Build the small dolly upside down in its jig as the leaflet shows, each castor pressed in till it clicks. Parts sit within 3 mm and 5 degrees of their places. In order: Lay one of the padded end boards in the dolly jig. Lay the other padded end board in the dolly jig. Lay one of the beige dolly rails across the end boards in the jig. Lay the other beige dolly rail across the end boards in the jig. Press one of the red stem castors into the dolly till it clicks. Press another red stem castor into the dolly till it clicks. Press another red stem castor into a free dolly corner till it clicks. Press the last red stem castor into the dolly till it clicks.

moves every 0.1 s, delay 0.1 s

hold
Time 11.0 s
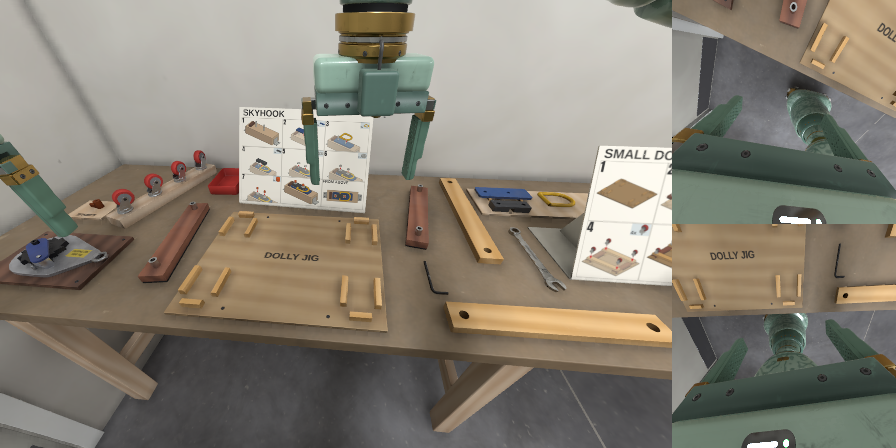C539 R510541323500600500599500511110e576499297 L403553308500600500599500511110e370523248 E494539

E505509
E515527
E525543
E525544
hold
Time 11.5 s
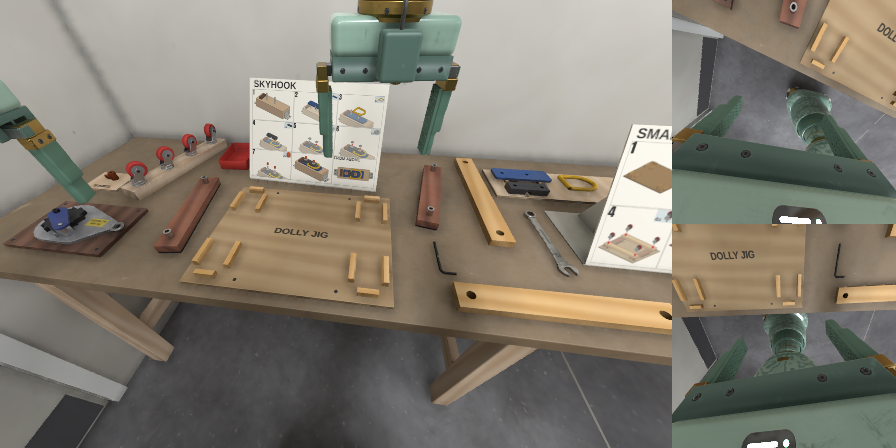C547 R517539323500600500600500503110e581497292 L409551316500600500600500503110e372520259 E498547

hold
hold
hold
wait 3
R500497499 L500497499
R500490498e499490497 L500490498e501487496
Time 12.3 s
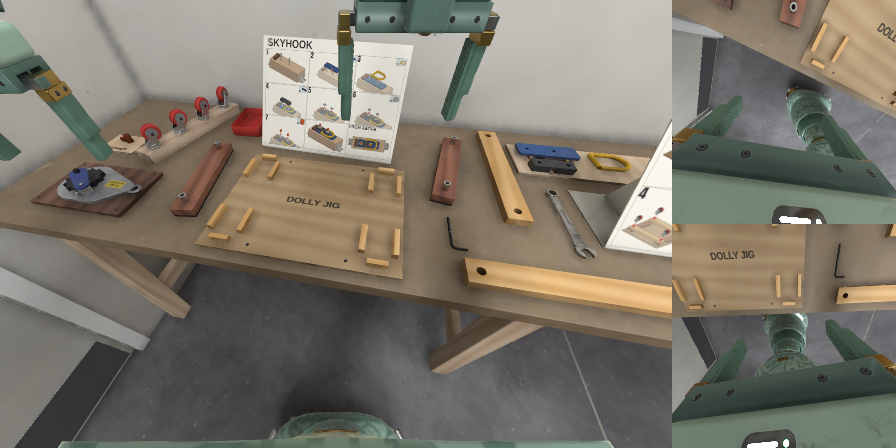C550 R519538323500600500600500500110e583496290 L412550319500600500600500501110e373519263 E500550

R500481498501500500500e498480494 L500481498e502475494
R500474497e497474492 L501474498501500500500e503468493
R501474498e496475493 L501474498e504469495
R501477501e496477494 L500476500e504471496
R500483502e497480496 L500482502e503475497
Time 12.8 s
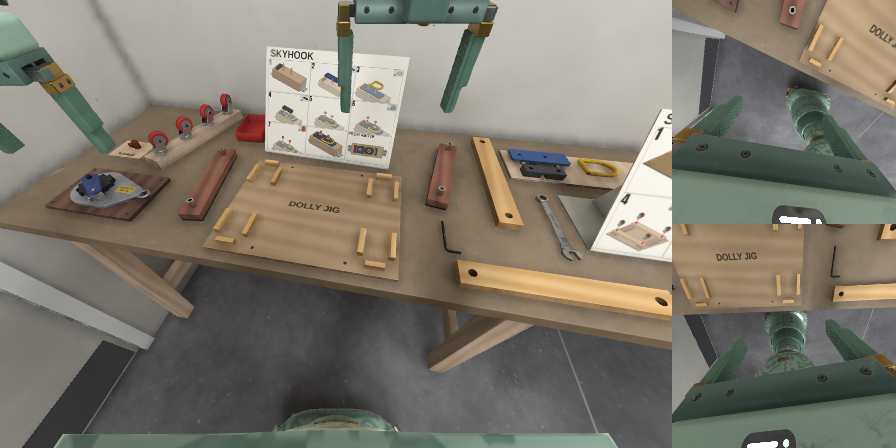C550 R520536326500600501600500500110e581493291 L412548322500600500600500501110e375514265 E500550

R500491501499500500500e498488499 L500491501e502484498
R500497500e499495500 L500497500500500500500
hold
hold
R500499500 L500499500
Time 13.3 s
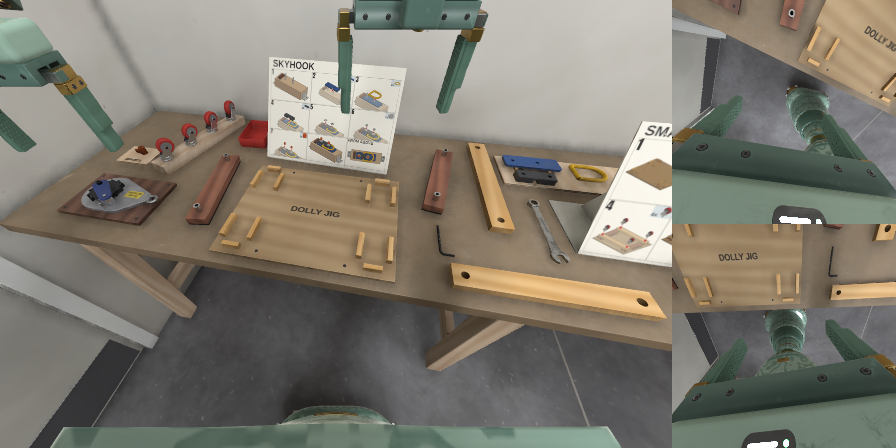C550 R519538329500600500600500500110e581495292 L412550324500600500600500500110e375515266 E500550

R500499499501500500465
R507506500500505500500
R517516501500512500500
R528527503500519500500
R534533503500523500500
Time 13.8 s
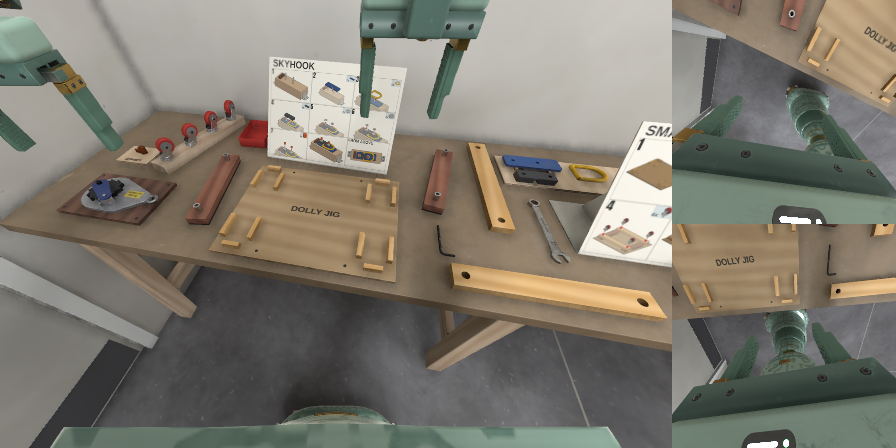C550 R524543329500600501599500489075e587499292 L412550324500600500600500500110e375515266 E500550

R537536503500525500500
R537536503500526500500
R536536503500526500500
R536536503500526500500
R531531502500522500500
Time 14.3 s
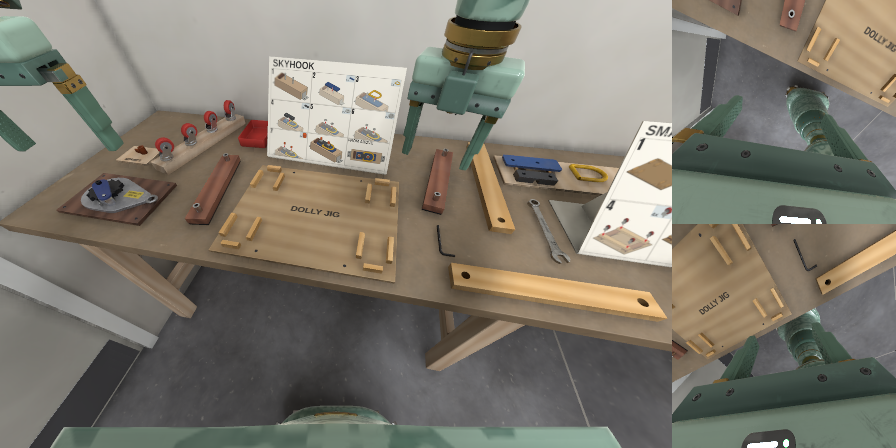C550 R543562331500600501584501446075e604510290 L412550324500600500600500500110e375515266 E500550

R524523502500517500500
R514513501500510500500
R505505500
hold
hold
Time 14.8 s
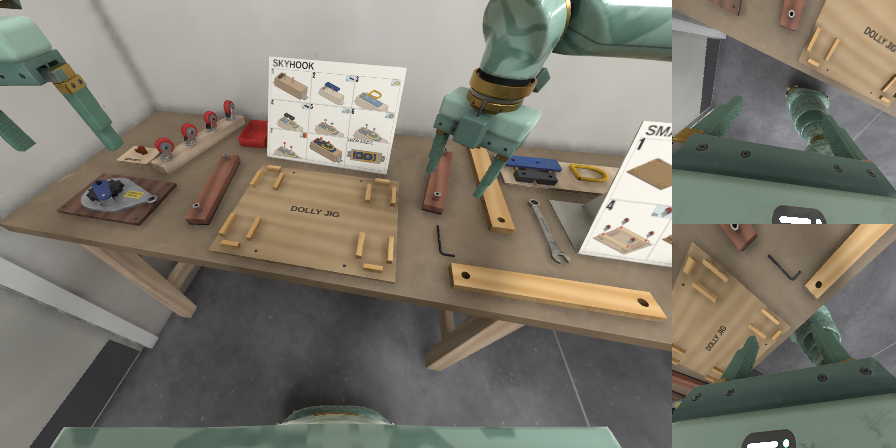C550 R551571332499600501571501429075e609515288 L412550324500600500600500501110e375515266 E500550

hold
hold
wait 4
R500499499 B502500500
B506501500
R500499500 B510501499
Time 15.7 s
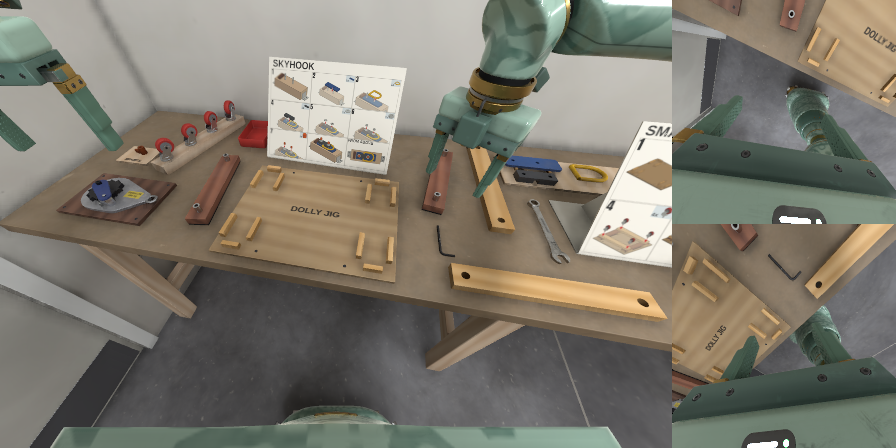C550 R551570332499600501571501430075e609515289 L412550325500600500600500500110e375515266 E500550

B513501499
B516501499
B518502499
B521503499
B523503499
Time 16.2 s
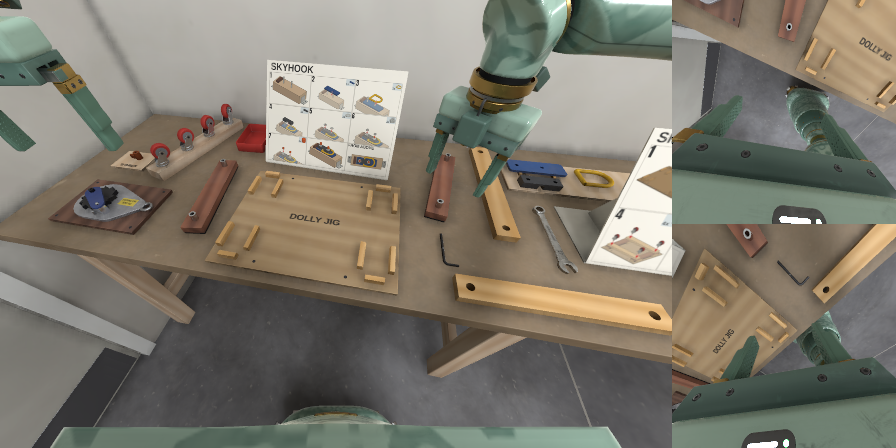C550 R551570332499600501571501430075e609515288 L412550325500600500600500501110e375515266 E500550

B526502499
B527502499
B528503499
B528503498
B528503498
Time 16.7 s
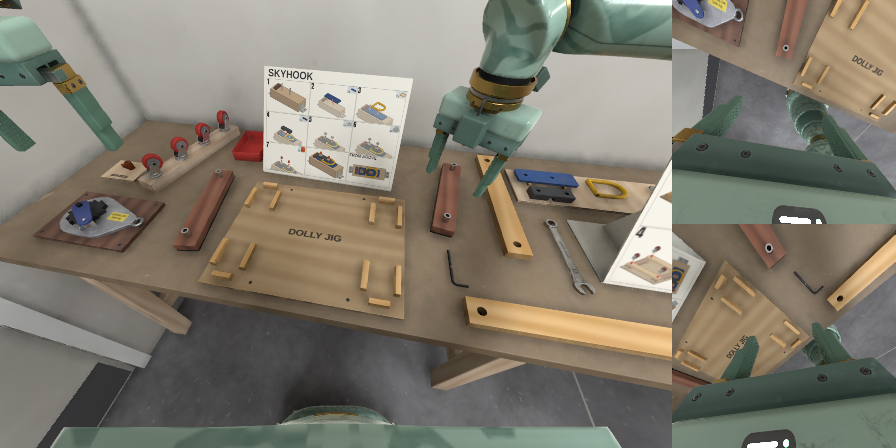C550 R551570332499600501571501430075e609515288 L412550324500600500600500501110e375515266 E500550

B527503498
R501500500 B526503499
B525502499
B523502499
B521502499
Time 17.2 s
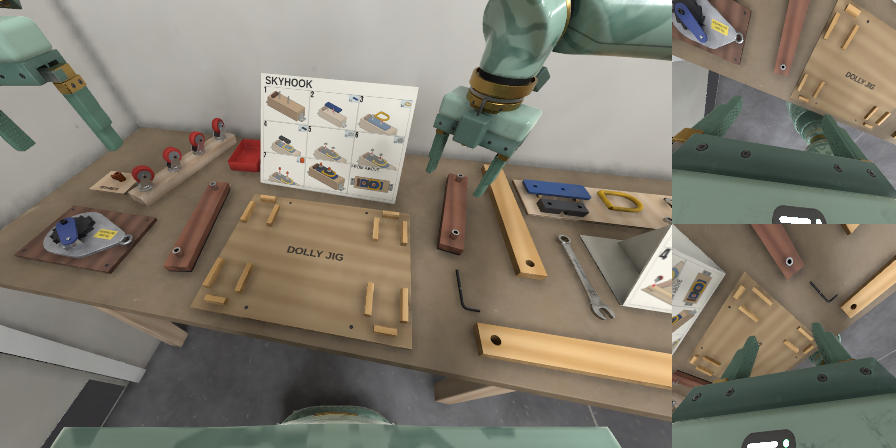C550 R551570332499600501571501430075e609515288 L412550324500600500600500500110e375515266 E500550

B518502499
B515502499
B512501499
B508501500
B505500500
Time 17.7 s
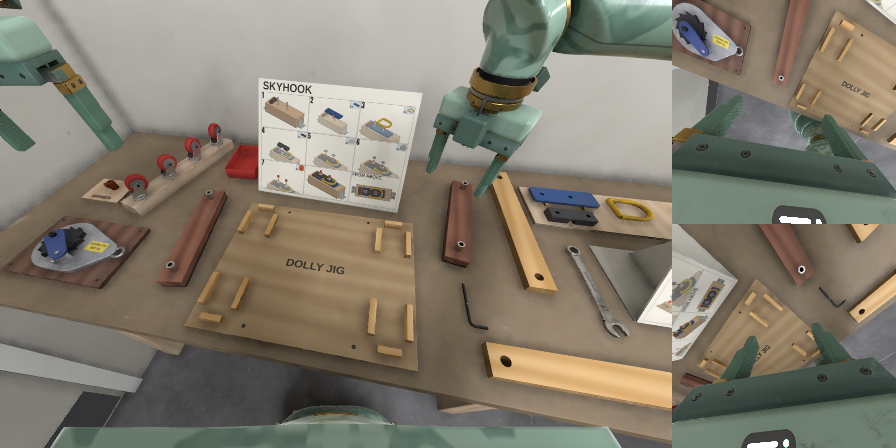C550 R551570332499600501571501429075e609515288 L412550324500600500600500500110e375515265 E500550

hold
hold
hold
R509506507500497500500 L500512506500500500465
R519513515500495500500 L500527514
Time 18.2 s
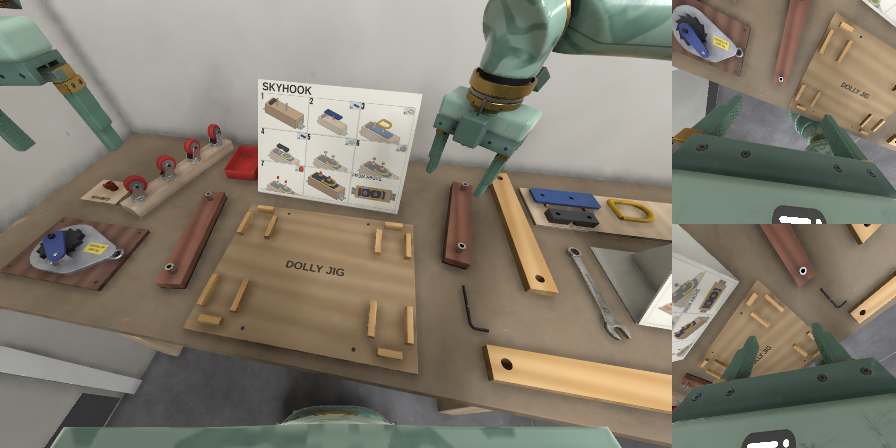C550 R552571333499600501572501431075e609515288 L412552325500600500600500501098e375516267 E500550

R527520523500492500500 L500539520500501500500
R531524526500491500500 L500544523
R533526527501490500500 L499548523
R533527526501490500500 L500549522
R532529526501490500500 L500549521501501500500
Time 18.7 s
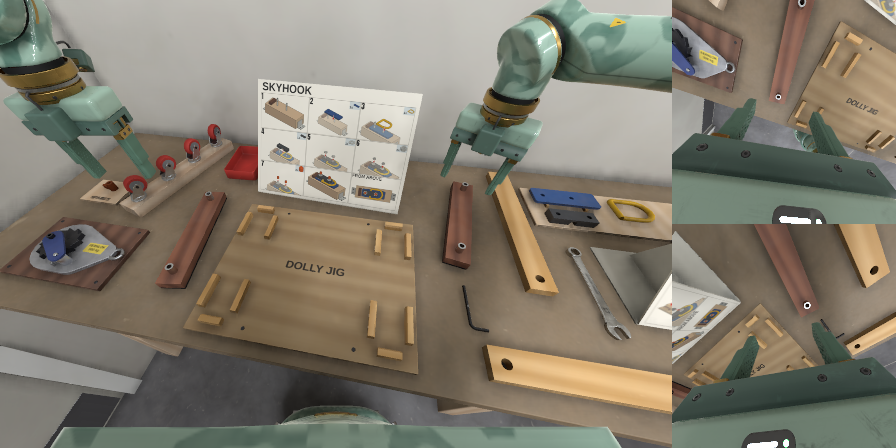C550 R568583346499600501582501443075e612522288 L412575336500600499600500500075e376525274 E500550

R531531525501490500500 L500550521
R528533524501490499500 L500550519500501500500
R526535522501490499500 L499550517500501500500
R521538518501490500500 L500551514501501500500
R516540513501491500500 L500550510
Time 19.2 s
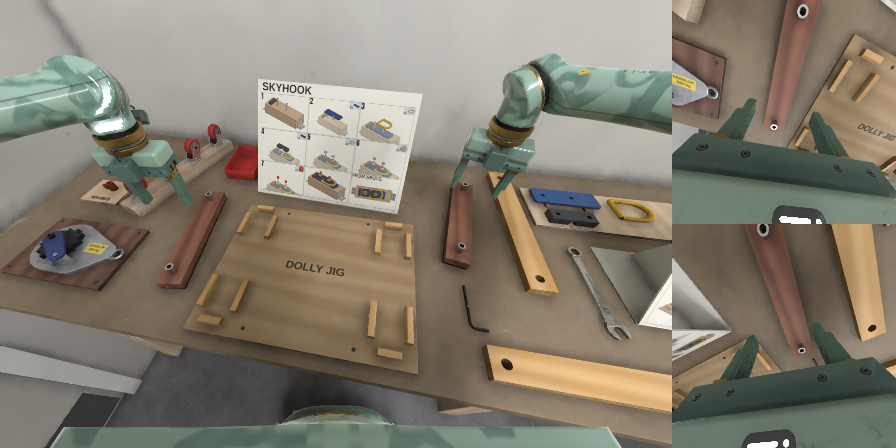C550 R582601358499600501591501459075e611532292 L411601346500600499600500498075e380537282 E500550

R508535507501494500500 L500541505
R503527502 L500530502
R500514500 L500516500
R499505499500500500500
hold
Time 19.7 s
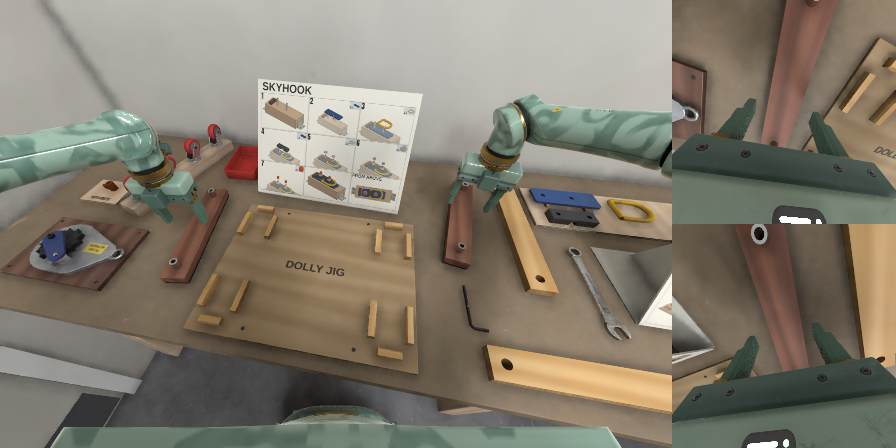C550 R585613360499600501593501464075e609538294 L411615347500600500600500498075e382543284 E500550

hold
hold
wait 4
R501511500 L504499512
R501523500 L507499525
R501529500 L509500531
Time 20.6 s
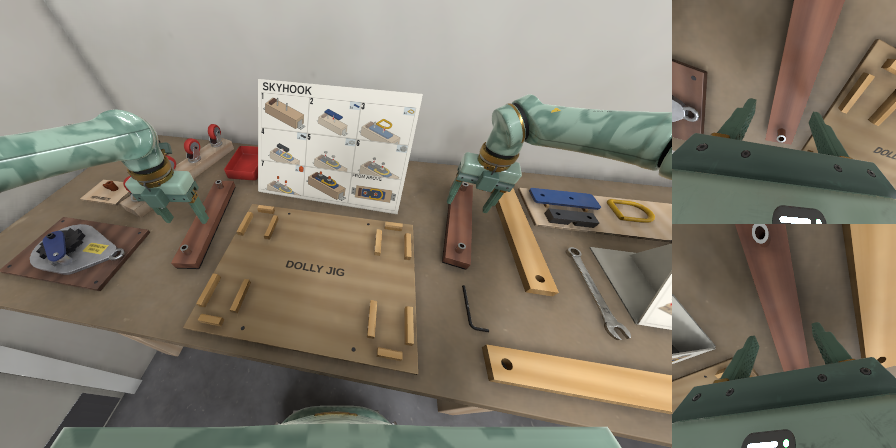C550 R585616360499600501593501464075e609541295 L412614351500600500600500498075e385544288 E500550

R500526500 L508500527e522500520
R499521499 L504499515
R499517498
R500509499 L500499500
hold
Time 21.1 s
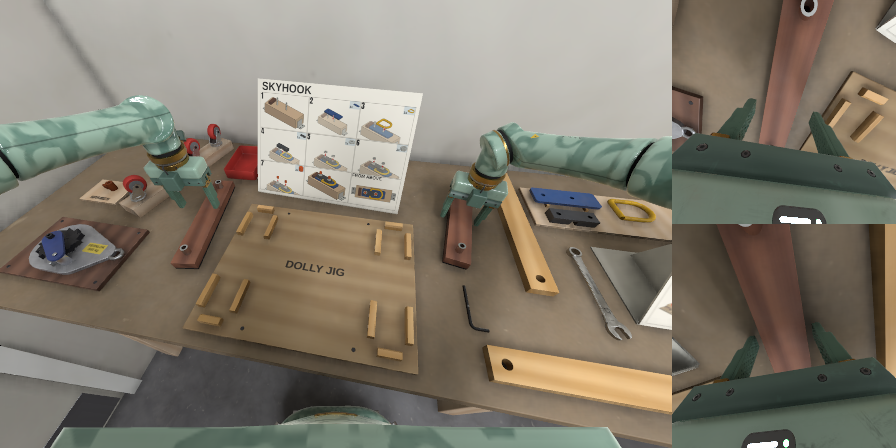C550 R585628360499600501593501464075e607546296 L415614360500600500600500498075e391543293 E500550

hold
L500500499
hold
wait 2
L499500499
hold
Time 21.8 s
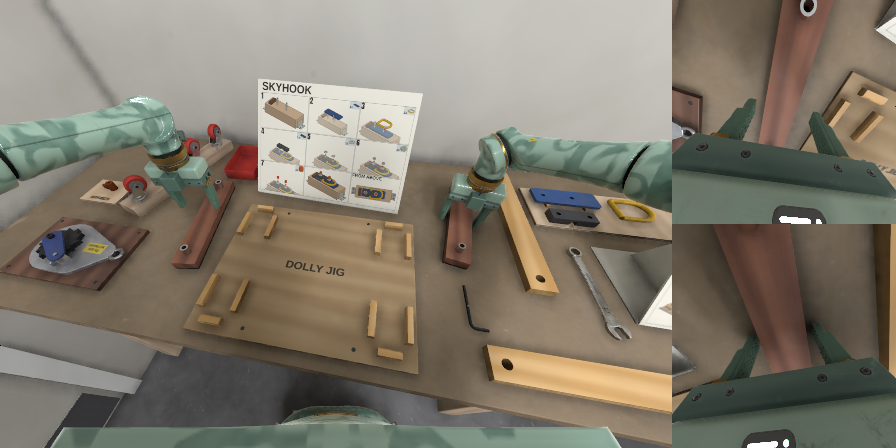C550 R585628360499600501593501464075e607546296 L415614359499600500600500498075e391544293 E500550

hold
L500499500
hold
R500499500500500499460 L500506500
R500499500500500499460 L499517500
R500500500500500500460 L499525500
R500500499500500500490 L500527500
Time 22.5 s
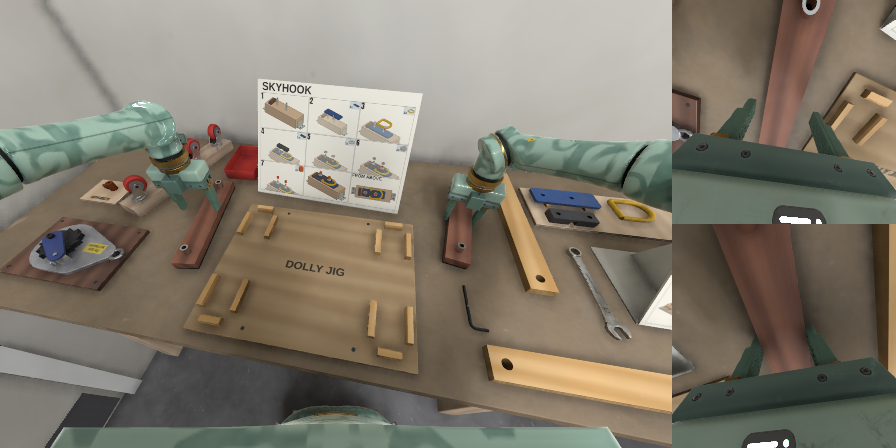C550 R585628360500600501593500464056e607546296 L414619360499600500600501498075e392547294 E500550

R500500499500500500490 L501524499
R500500499500500500490 L500520499
L499513499
L500506500
hold
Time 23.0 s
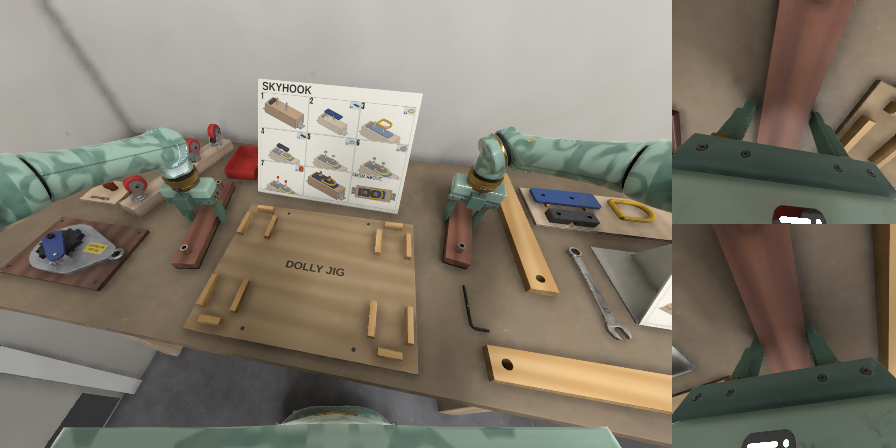C550 R585628360500600501593501464056e607546296 L414629360499600500600501498075e394552294 E500550

hold
L500499499
L500499499500500500460
L500499499500500500460
L500499500500500500460
L500499500500500500490
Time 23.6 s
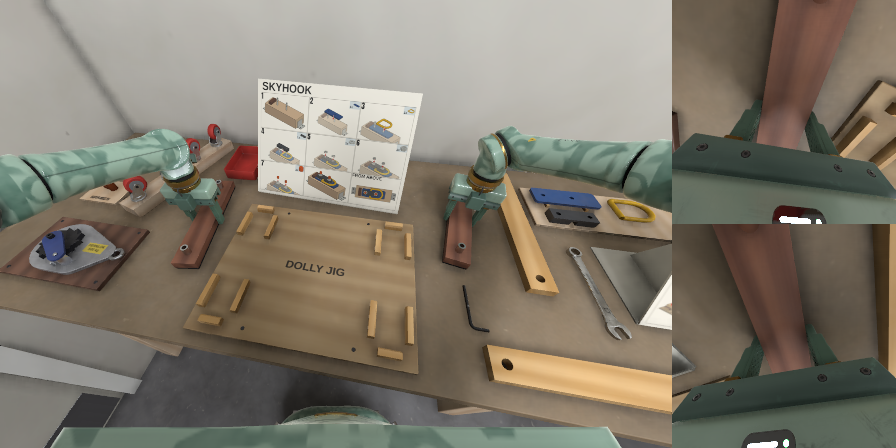C550 R585628360500600501593501464056e607546296 L414629360499600500600501498055e394552294 E500550

L500499500500500500490
L500499499500500500490
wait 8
R500487500 L500488500
R499472499500499500500 L500477500
R497456497 L501465499500501500500
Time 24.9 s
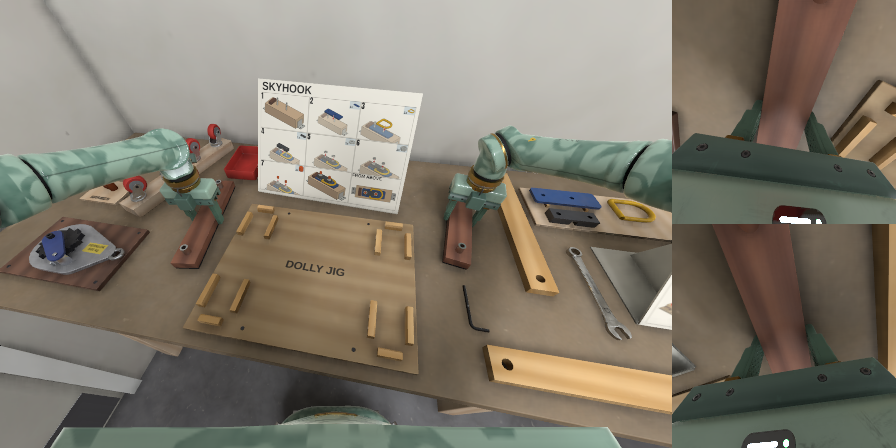C550 R585625360500600501593501464056e608543295 L414627359499600500600501497056e393549294 E500550

R493449493500498500500 L502458496500502500500
R486449487500497500500 L505453494500503500500e493475495
R478453481500496500500 L507453492500503500500e493474494
R470461474500496500500 L513456488500503500500e493477493
R465470470499497500500 L518461483500502500500e493479492
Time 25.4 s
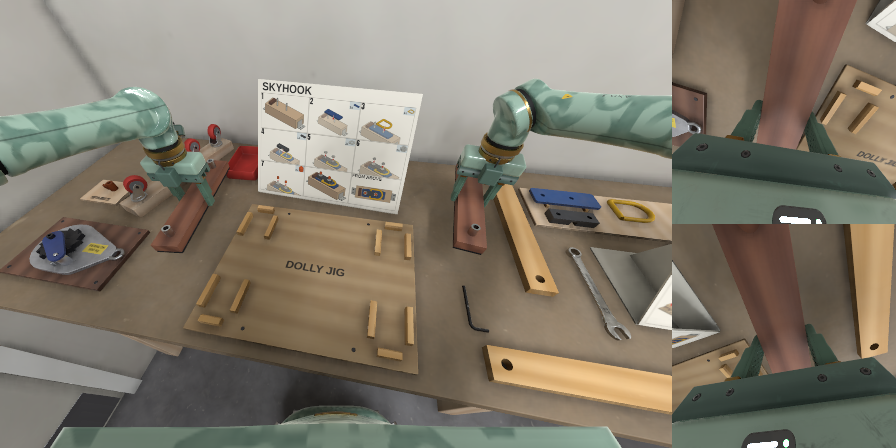C550 R578602354500600502595501469056e612530291 L417606357499600500600501494056e389538291 E500550

R461479466499497500500 L524468477500502500500e494481493
R459486464500497500500 L528477472500503500500
R457494463500496500500 L531488469499503500500
R457498463499496501500 L533496468499503499500
R457503463499497501500 L534505468
